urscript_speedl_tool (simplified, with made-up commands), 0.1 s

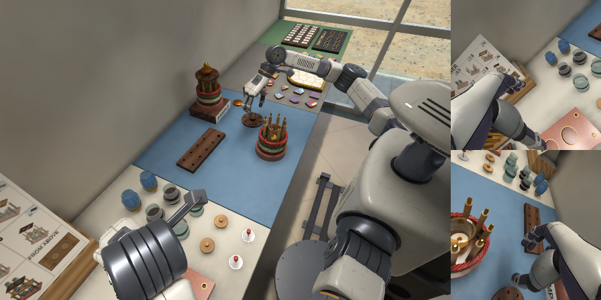R 108 623 810, 0 100 -1, -80 0 -60, 52, tips 15 13 125, 24 80 126, 6 80 125, -10 41 65, -22 39 59. L -170 462 156, 0 100 0, 80 0 -60, 96, tips 15 12 123, 21 -106 124, 4 -106 125, -13 -107 122, -28 -104 102. Base. Camera 792, -2 74 67, 100 3 0

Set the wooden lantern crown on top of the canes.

right: speedl(in_tool([-0.145, -0.093, 0.126, 0.07, -0.03, 0.58]), a=5)
right: rq_move(117)
right: set_thumb([0.000, 0.000, 0.000])
right: set_index([0.000, 0.000, 0.000])
right: set_middle([0.000, 0.000, 0.000])
right: set_ring([0.000, 0.000, 0.000])
right: set_little([0.000, 0.000, 0.000])
left: speedl(in_tool([0.000, 0.000, 0.000, 0.00, 0.00, 0.00]), a=5)
left: rq_move(0)
left: set_thumb([0.000, 0.000, 0.000])
left: set_index([0.000, 0.000, 0.000])
left: set_middle([0.000, 0.000, 0.000])
left: set_ring([0.000, 0.000, 0.000])
left: set_little([0.000, 0.000, 0.000])
set_base([0.000, 0.000, 0.00])
